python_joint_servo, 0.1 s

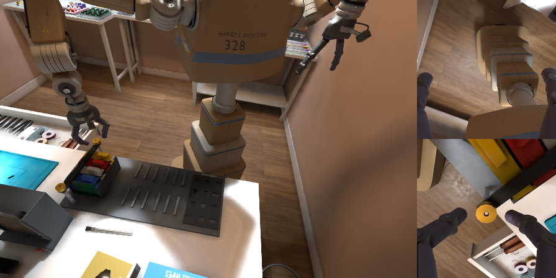R joints 44 112 -94 113 -40 -2 163, 90 -585 130, -1 0 -100, 30 -96 -1, 45, tips 0 -32 146, 0 30 147. L joints 143 20 -103 119 -69 45 -78, 282 144 438, 0 0 -100, 0 -100 0, 126, tips 0 75 146, 0 -74 147. Torso joints 570. Base. Camera 682 -431 689, -61 33 -72, 38 92 11
right.servo_j([0.760, 1.946, -1.640, 1.968, -0.698, -0.033, 2.837])
right.gripper.move(0.045)
right.move_thumb(0.000, -0.032, 0.146)
right.move_index(0.000, 0.030, 0.147)
left.servo_j([2.493, 0.342, -1.802, 2.077, -1.197, 0.790, -1.355])
left.gripper.move(0.126)
left.move_thumb(0.000, 0.075, 0.146)
left.move_index(0.000, -0.074, 0.147)
torso.move(0.570)
base.move(0.000, 0.000, 0.000)

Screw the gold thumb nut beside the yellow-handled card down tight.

right.servo_j([0.786, 1.986, -1.508, 2.012, -0.845, 0.002, 2.878])
right.gripper.move(0.050)
right.move_thumb(0.000, -0.034, 0.146)
right.move_index(0.000, 0.034, 0.147)
left.servo_j([2.492, 0.343, -1.803, 2.078, -1.197, 0.789, -1.356])
